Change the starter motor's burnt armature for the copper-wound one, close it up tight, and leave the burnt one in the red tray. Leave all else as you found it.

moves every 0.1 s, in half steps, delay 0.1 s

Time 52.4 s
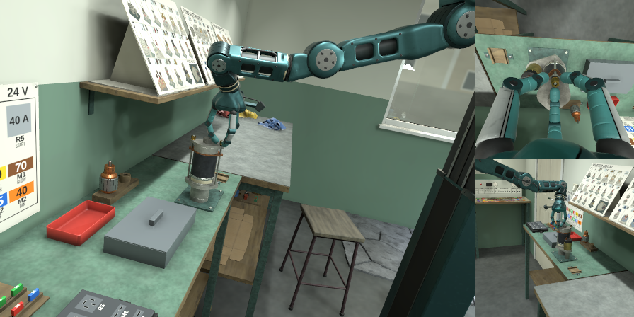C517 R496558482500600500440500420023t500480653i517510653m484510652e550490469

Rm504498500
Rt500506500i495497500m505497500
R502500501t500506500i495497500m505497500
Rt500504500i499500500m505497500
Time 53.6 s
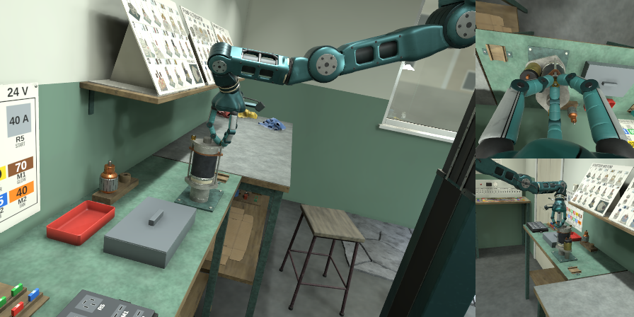C517 R496558482500600500449500414007t500489652i512507652m490506652e551492468

R500498500500400500500t500516491i478488485m521489486
R501500498500390500500t500518489i475486482m523487483
R503500499500388500500t500520488i473485480m526486481
R502498501499388502500t500522486i472484478m527485478
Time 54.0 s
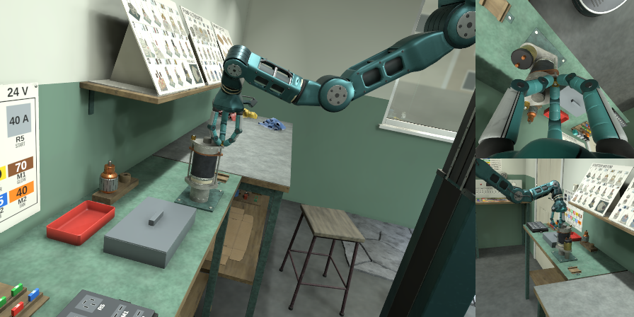C517 R495558482501600500530499405007t500489652i511506652m490506652e565513467

R502498501499388502500m528485479
R502498501499386502500t500521487
R504498502500388500500i472484479
R504498502499420502500
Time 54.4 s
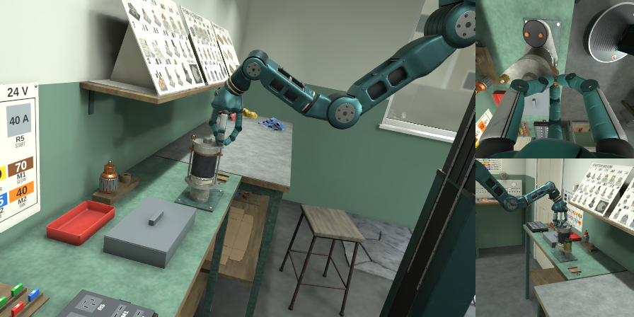C517 R495558481501600500591500458007t500489652i511506652m490506652e574521472

R501498503499466502500
hold
hold
R502498501498506499500t500514492i481489488m519489487
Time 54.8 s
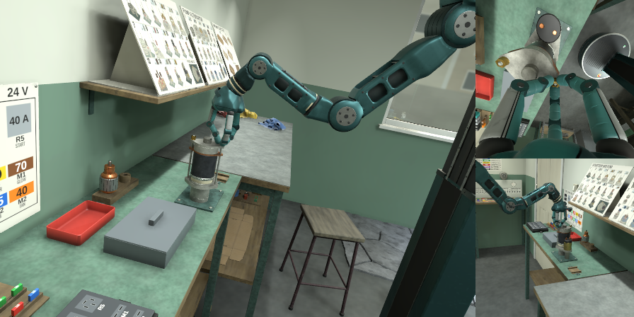C517 R495558481500600501596501472007t500489652i511506652m490506652e575522473

R504496502498510499500t500503499i495497498m505497498
R504494502500510500500t500499500i501500500m499500500
R502492501500512500500t500499500i501501500m499501500
R502492501500526500500t500499499i502501499m499500499
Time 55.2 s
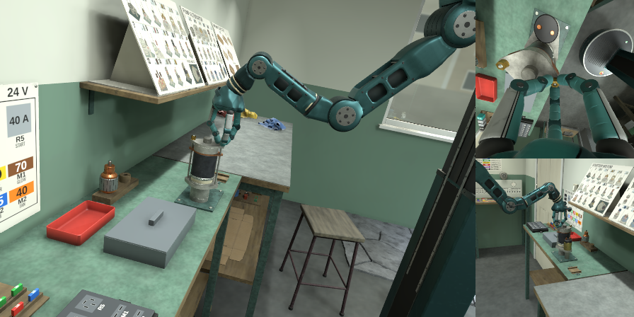C517 R495558482500600500594500465011t500487653i512507653m487507653e575522472

R502492501500546500500t500498499i502501499m499500499
R500496500501576498500t500494500i505503500m496502499
R499500497499600497500t500493500m495503499
R499500497500610500500m496502500
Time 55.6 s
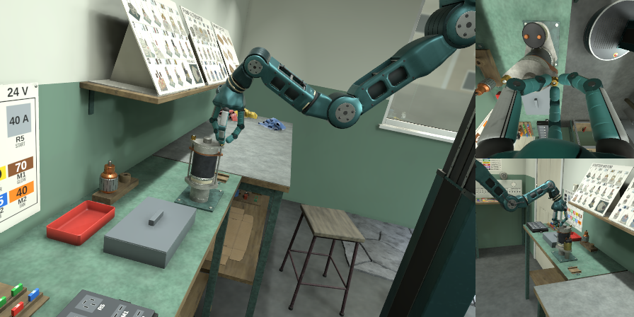C517 R496557482500600499564499423020t500482652i516509652m484509652e570518469

R498500499502612501500t500498500
R498500499500612500500
R500500500501610498500
R499502502501594498500
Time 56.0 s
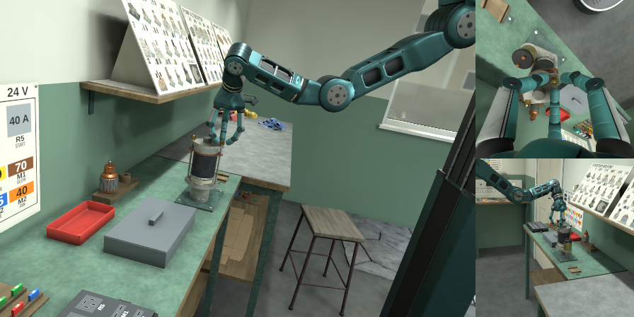C517 R496557481500600500487500401024t500480652i517510652m482510652e559505467

R499506502500578500500
R499508502500570500500
R500504500500548500500
R500500500500520500500
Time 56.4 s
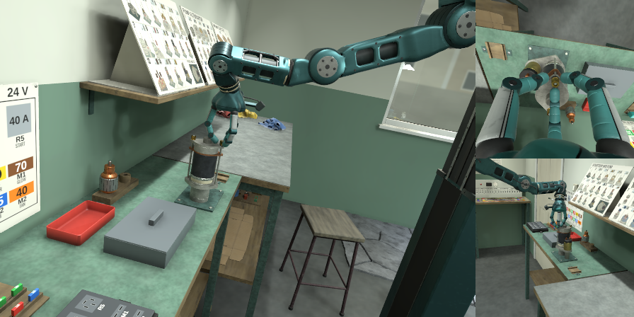C517 R495558482500600500443500418023t500480652i517510652m483510652e552494468

hold
hold
Ri499500500
Rt500504500i496498500m503498500
hold
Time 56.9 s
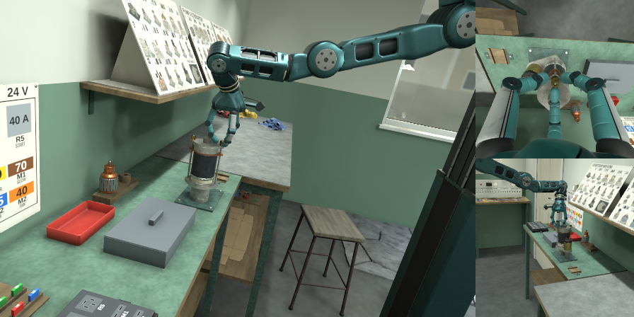C517 R496558482500600500440500420022t500481652i516510652m483510652e550490469

Rt500504500i496498500
Rt500504500i496498500m503498500
Rt500504500i496497500m503498500
Rt500504501i500500499m503498501
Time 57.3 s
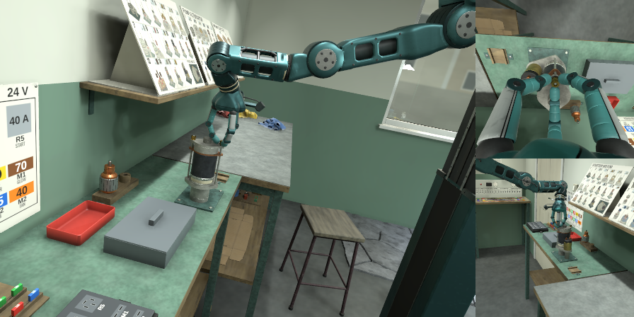C517 R496558482500600500440500420014t500485652i513508653m487508652e550490469

Rt500500501i500500499m504498500
Rt500505497i491495495m507496496
Rt500513492i480489489m516491489
Rt500516490i477487486m519489486
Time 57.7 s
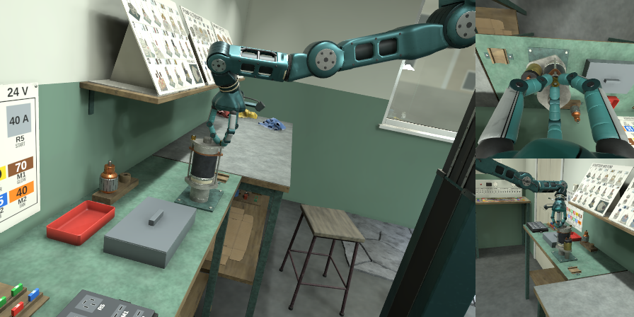C517 R495558482500600500440500420010t500487652i512507652m489506652e550490469

R500500500500480500500
R500500500500450500500i480488487m518490488
R500498500500420500500t500514492
R500500500500400500500t500515492i479488487
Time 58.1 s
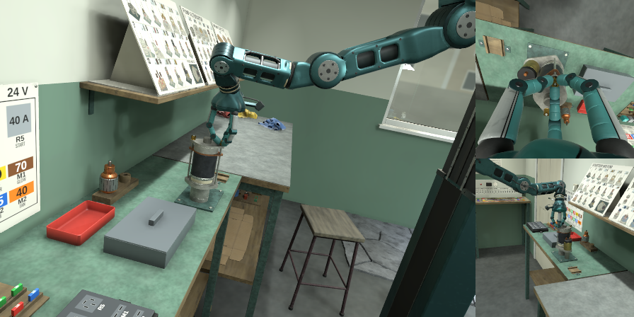C517 R495558482500600499470499405007t500488651i511506652m490506651e556501467

R502500501500390500500t500517490i477486484m521488485
R502500501501386503500t500519488i474485481m523487482
R502500501501386503500t500521488i473484480m525486481
R502500501500388500500
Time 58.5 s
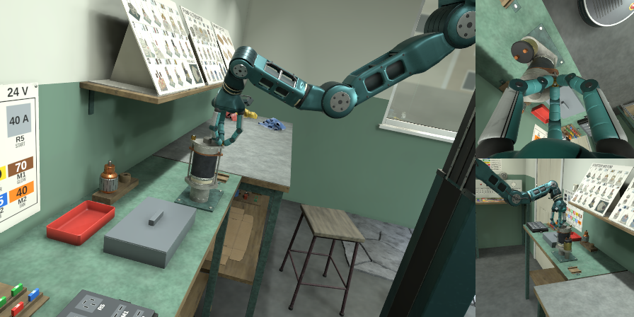C517 R495558482500600500549500413007t500489651i511506652m490506651e568516468

R502500501500388500500
R502500501500390500500
R501498503499420502500
R501500503497464501500
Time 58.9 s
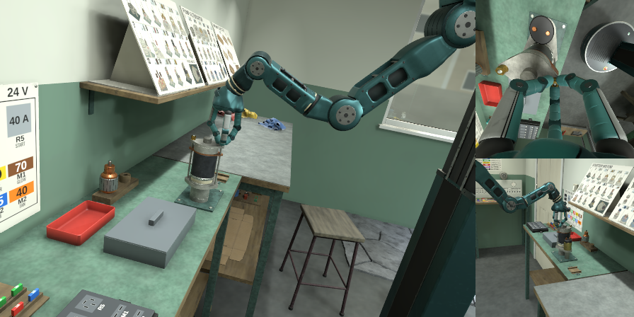C517 R495558481500600501594500465007t500489651i510506652m490506651e574521472

hold
hold
R501498503500506500500t500516490i479487485m521488485
R501498503500512500500t500508496i490494494m510494494
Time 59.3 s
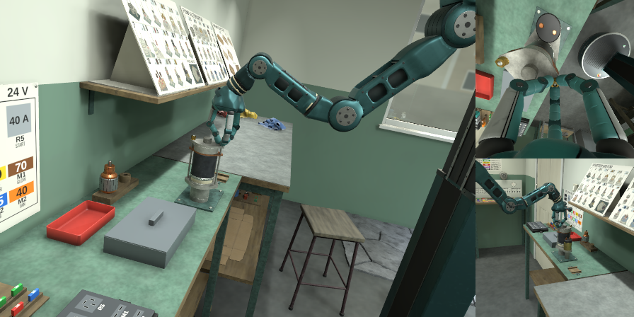C517 R495558482500600500596500472007t500489651i510506651m490506651e575522473

R502496501500512500500t500499500i500500501m501500500
R502492501500510500500i501501500m499500500
R500492500500524500500t500499500i501501500m499500500
R500492500498548499500t500499499i502501499m499500499
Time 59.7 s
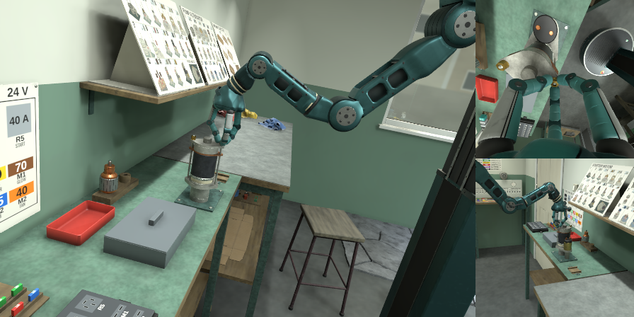C517 R496557482499600500592501460011t500487652i512507652m487508652e574521472

R500496500499578497500t500496500i503502500m498501499
R501500498501600498500t500494500i505503500m496502499
R498500499502610501500t500495501m495503501
R498500499502612501500m497502501
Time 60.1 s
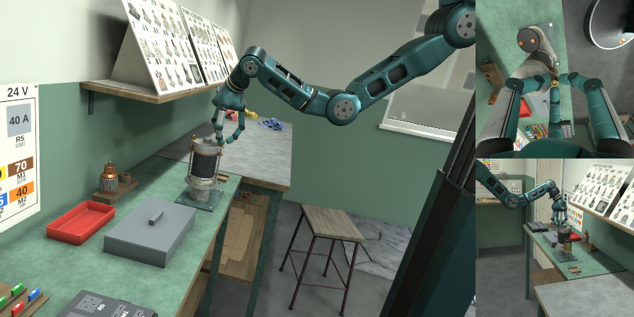C517 R496557482500600500555500417019t500482652i515509652m485509651e570518469

R498498499500612500500
R500498500500610500500t500499500
R499502502501594498500
R499506502501578498500
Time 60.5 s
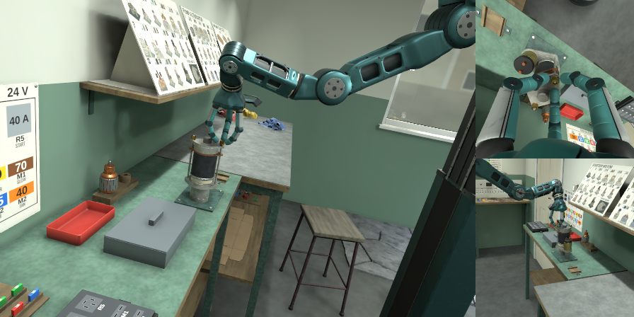C517 R496557482500600500471500404023t500480652i517510652m482510652e556501467

R500508500500568500500
R500506500500548500500
R500502500
hold
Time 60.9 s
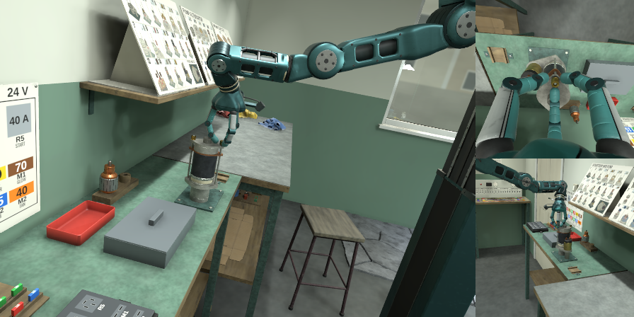C517 R496558482500600500440500420022t500480652i517510652m483510652e550490468

hold
Rt500503501i498499501m502499501
Rt500504501i497498501m503498501
Rt500505500i496498500
Rt500506500i495497500m505497500
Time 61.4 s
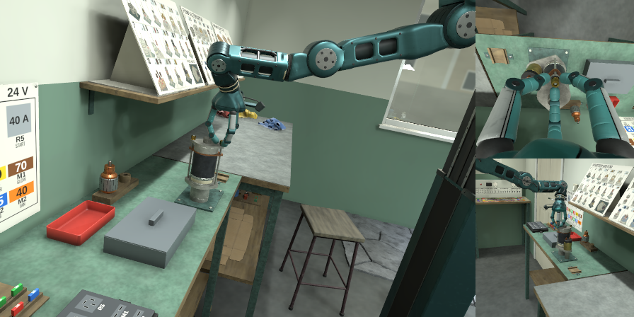C517 R495558482500600500440500420018t500483653i515509653m485509653e550489469

Rt500506500i495497500m505497500
Rt500506500i499500500m505497500
Rt500503498i496498498m503498498
Rt500511494i485491491m514492491
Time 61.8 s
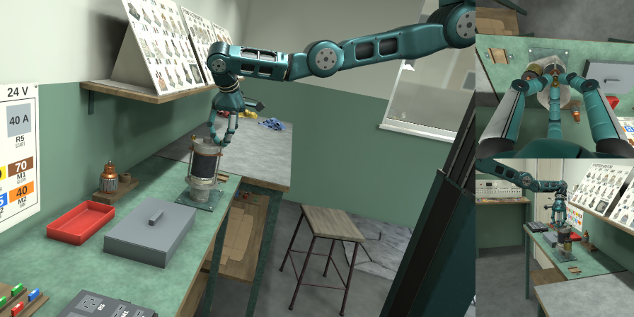C517 R496558482500600500440500420011t500487654i513508654m488507654e550489469

Rt500518489i476486484m522487484
Rt500517490i478487485
R500498500500494500500i479488486m520489486
R500498500500474500500
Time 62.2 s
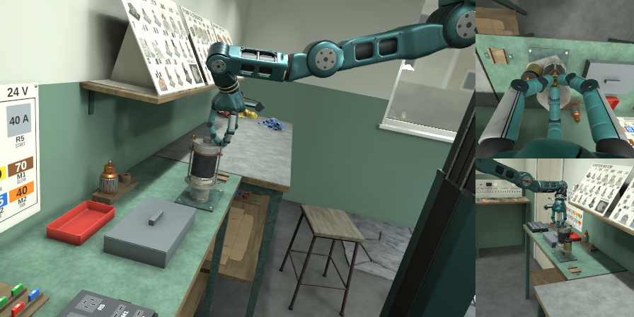C517 R496558482500600500441500419007t500489652i511507652m490506652e550490469

R500498500500446500500
R500498500500420500500
R500498500499402502500i479488486m520488486
R500498500499394502500t500518489i476486483m523487483
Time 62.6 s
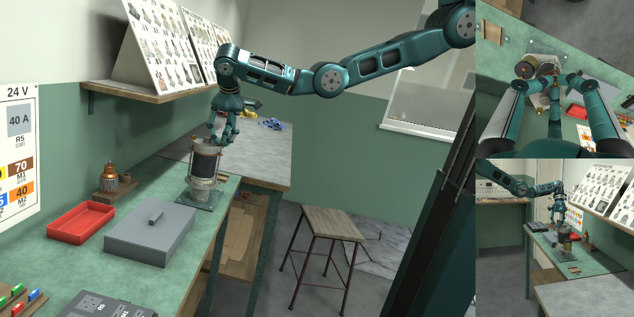C517 R495558482500600499491499400007t500489652i511507652m490506652e559506467

R502498501502392501500t500521488i473485480m526485481
R502500501502392501500t500522486i472484478m527485479
R502502501500392500500
R502502501500392500500
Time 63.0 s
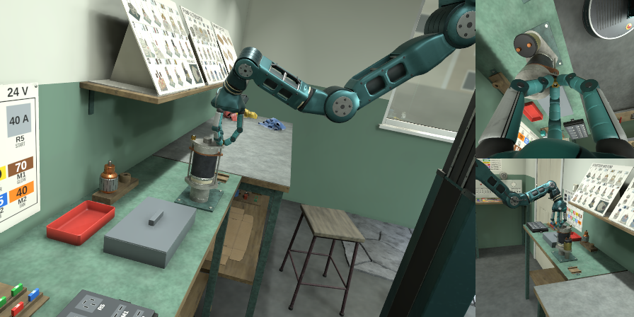C517 R495558482500600500557500418007t500489652i511506652m490506652e568516468

R502500501500402500500t500521487
R502496501499428502500
R501494503497456501500
R502496501498480499500
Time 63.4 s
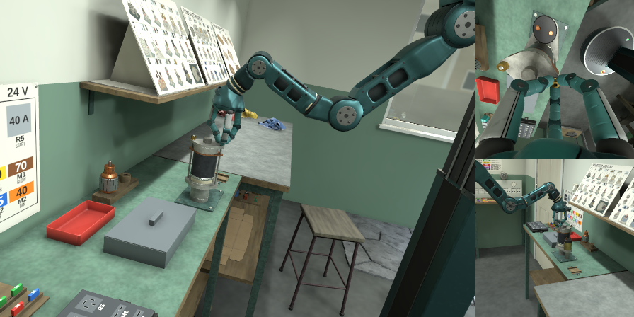C517 R495557482499600500595501470007t500489652i511506652m490506652e575522473

hold
Ri473485480m527485480
Rt500515492i480489487m520489487
Rm520489487
hold
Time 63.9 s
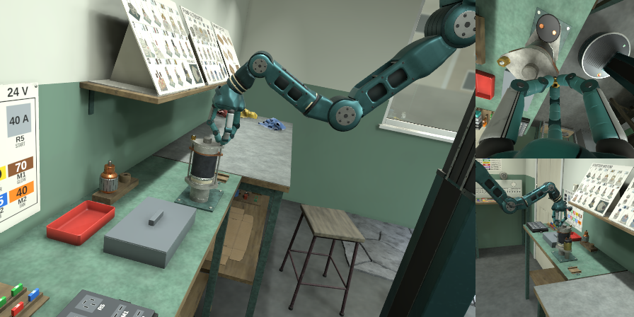C517 R495557482500600500596500472007t500489652i511506652m490506652e575522473

R502498501
R502492501
R507484503500502500500t500517490i478488485m522488485
R515474504500506500500t500518489i477487484m523487483
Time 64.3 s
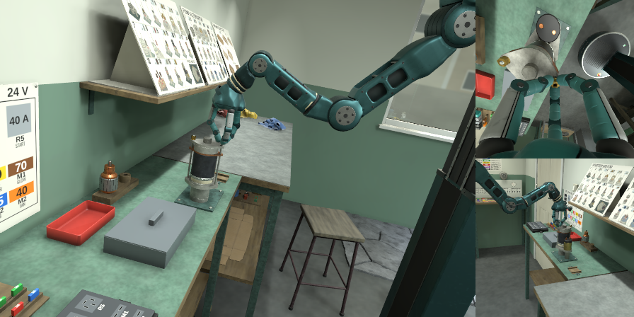C517 R495557482500600500596500472007t500489652i511506652m490506652e575522473

R526476511500518500500t500516491i479488486m521489486
R532484516500530500500i480489487m520489487
R537508520500542500500t500515492
R536530522501550498500t500516491i479488486m521488486
